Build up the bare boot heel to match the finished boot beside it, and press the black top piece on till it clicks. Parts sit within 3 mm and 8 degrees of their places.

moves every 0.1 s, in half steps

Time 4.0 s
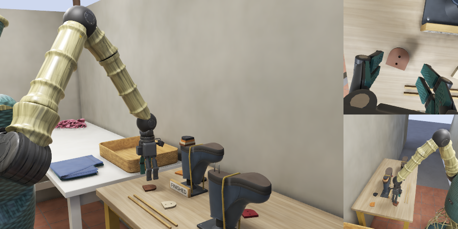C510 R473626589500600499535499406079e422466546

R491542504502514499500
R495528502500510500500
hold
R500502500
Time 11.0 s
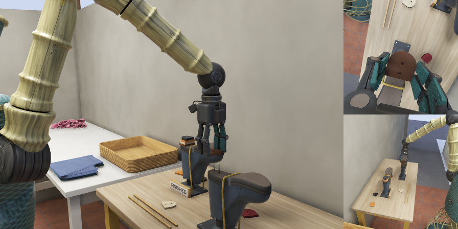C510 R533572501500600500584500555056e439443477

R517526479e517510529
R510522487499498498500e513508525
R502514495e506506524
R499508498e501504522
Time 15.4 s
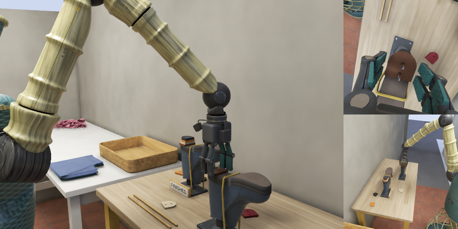C510 R536587498500600500583500556076e448448484

hold
R500498500
R498486501
R495470504
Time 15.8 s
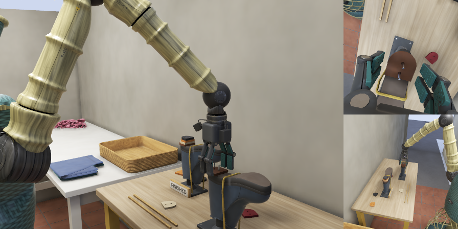C510 R536586498500600500583500556075e448447484

R480450520500508500500
R462438539500522500500
R443450564500538500500e420484571
R427476583501554502500e417494598
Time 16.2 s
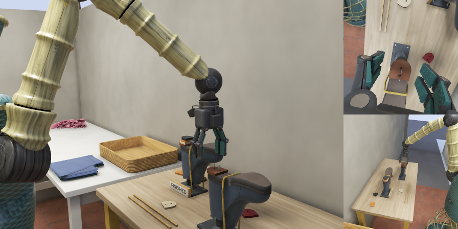C510 R529575506500600500591499542075e435443492

R424510590501562502500e426508609
R426540585501562502500e441520609
R433566576501562502500
R442584567500562500500
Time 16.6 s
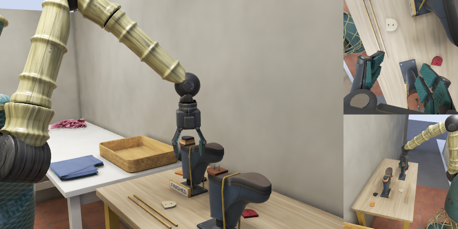C510 R513582524500600500600500497075e421447515

R448596560500562500500
R454604553501562502500e503552595
R456606548501562502500e508556593
R457606547500562500500e513558584
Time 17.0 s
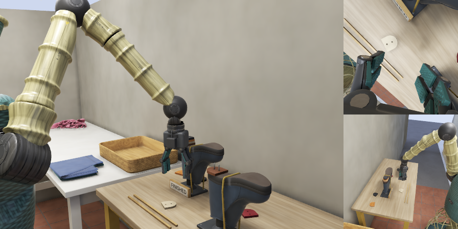C510 R503604536500600500588500452075e421458537

R462602543502562499500e527548556
R467598539502562499500e535544544
R475584528502562499500e534540537
R481568521500562500500e537532523
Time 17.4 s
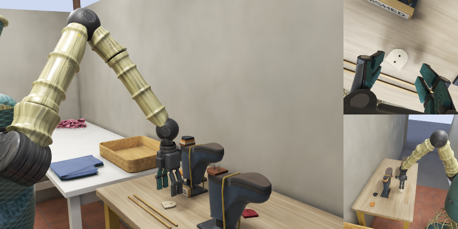C510 R496625545500600500557500418075e426469549

R488550512501554502500e529526516
R495534504503540501500e516522517
R498518501502524499500e507514512
hold
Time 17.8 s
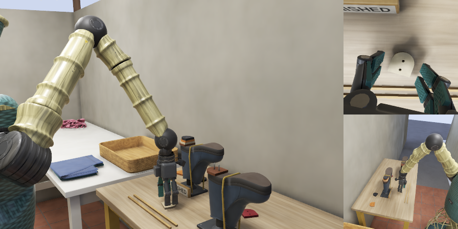C510 R494633546500600500530500405075e430474553

hold
R500500500
hold
hold
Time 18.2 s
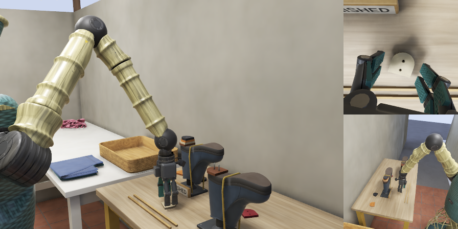C510 R494633547500600500529500404075e430474553

R499510498
R498520496
R500522496
R499514498
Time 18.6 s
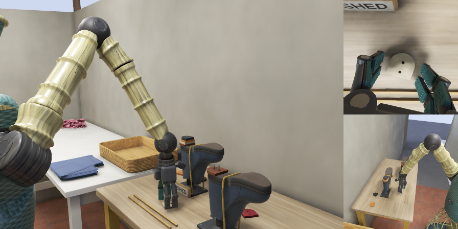C510 R494636546500600500529500404075e434475552

hold
hold
R500500500500498500468
hold
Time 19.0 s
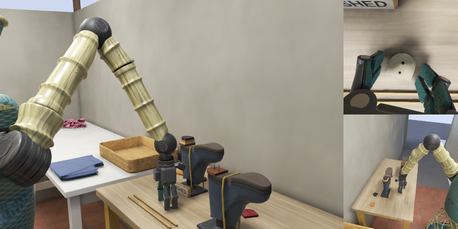C510 R494637546500600500529500404075e434475552

R500500500500500500500
R500498500
hold
hold
hold
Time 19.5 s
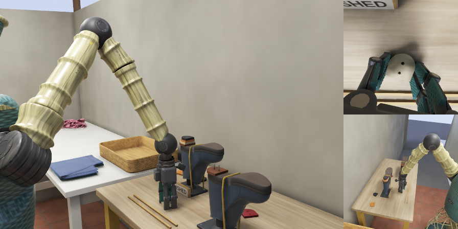C510 R494637546500600500529500404052e435475552

hold
R501480497
R505458496500498500500
R509436490500488500500e457470486
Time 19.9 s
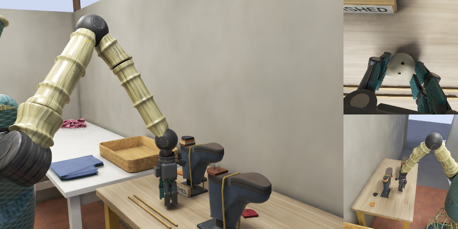C510 R495631545500600500531500405052e432473551

R513420481500474500500e456460474
R521406473500456500500
R529400467500444500500
R533398461498438501500
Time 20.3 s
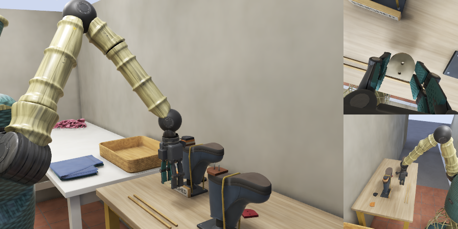C510 R500610539500600501561501421052e424461540

R535400460498438501500e483448427
R537402460500438500500e486452423
R540404456499436498500e492452414
R544408450497438499500e502456410
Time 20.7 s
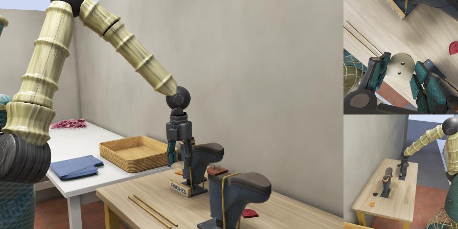C510 R508589530501600501590500457052e421450522

R548412446498438501500e511462406
R553420442500436500500e521468399
R559432435500438500500
R566452427500438500500
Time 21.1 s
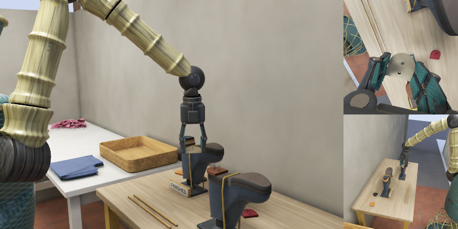C510 R520573516500600501600500503052e425443500

R571476423499438498500e555496417
R568498426499438498500e553506448
R557512440497440499500e551512471
R540522456497450499500e547512477
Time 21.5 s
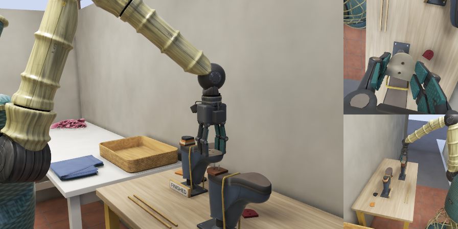C510 R533573501500600500589500546052e437443485

R526526469499464498500e537510475
R512524484499482498500
R504518494499494498500
R499510503
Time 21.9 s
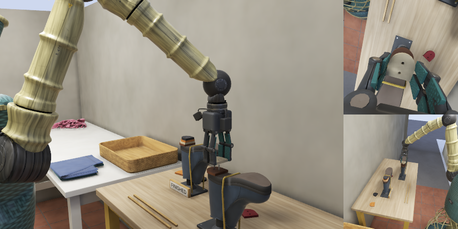C510 R536578498500600500582500557052e443445482

hold
hold
hold
hold
R498502501
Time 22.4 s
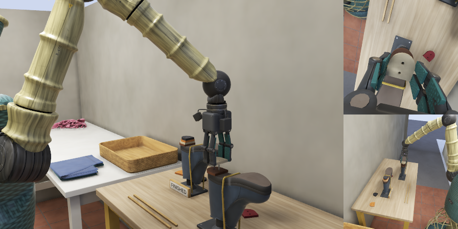C510 R536578498500600500582500557052e443445482

R497504499
R499508498
R500510500
R499510503
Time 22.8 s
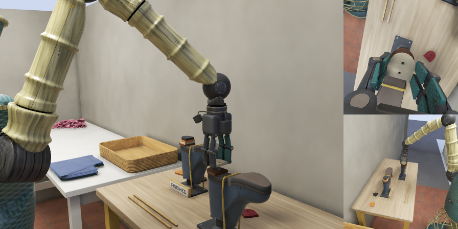C510 R536580498500600500582500557052e444445482

R498508501
R498508501
R500510500
R500510500501500502500
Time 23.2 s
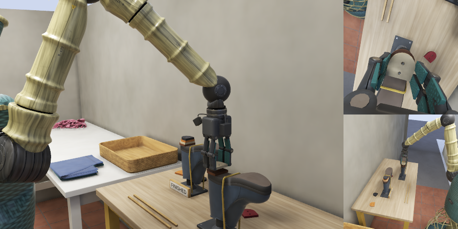C510 R536582498500600500582500557052e446446482

R498510501
R498510501
R498510501
R498508501
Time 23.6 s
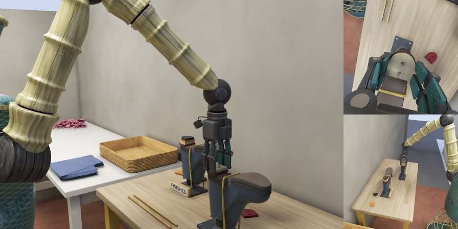C510 R536584498500600500582500557052e447447482

R499506498
hold
R498504501
hold
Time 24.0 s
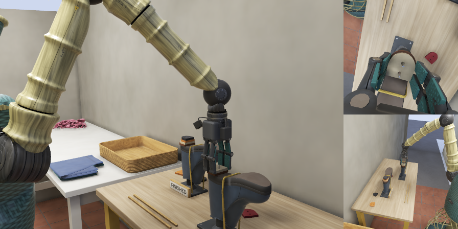C510 R536584498500600500582500557052e448447482

hold
R500500500
hold
hold
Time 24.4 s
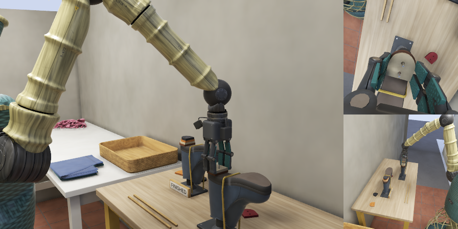C510 R536584498500600500582500557052e448447482

hold
hold
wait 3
R500500500500500500519
hold
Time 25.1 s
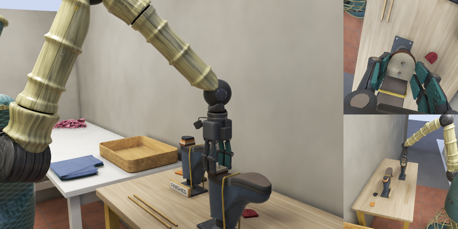C510 R536584498500600500582500557060e448447482

hold
R498498501
R497494503
R496482511
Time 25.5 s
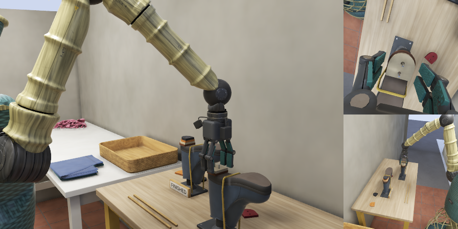C510 R536584498500600500582500557071e448447482

R491468524500502500500
R483456547501506497500
R477452571501512497500
R470452594500518500500e449494567
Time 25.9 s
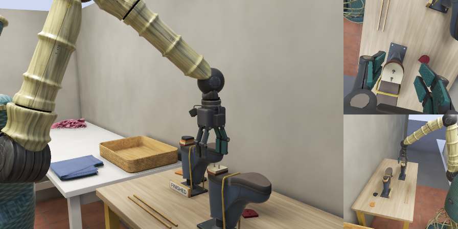C510 R532575510501600500586499551071e440444487

R468460606501522502500e448500580
R469466612501522502500e450504579
R466470611500522500500
R466470611500524500500
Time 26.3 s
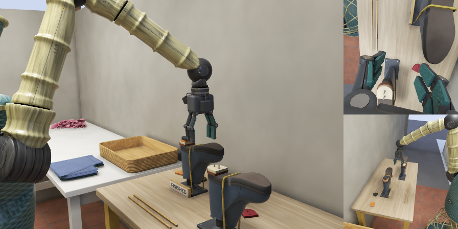C510 R525567534501600500593499536071e428445505

R466474611501524502500
R468476615501524502500e456518574
R468480615503524501500e454522575
R466482616502524499500
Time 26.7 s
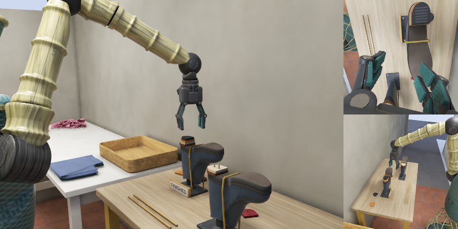C510 R518563559500600500598500518071e419449521

R467484613500524500500
R468490615501524502500
R470500616503524501500e486526548
R472508615502524499500e508518529
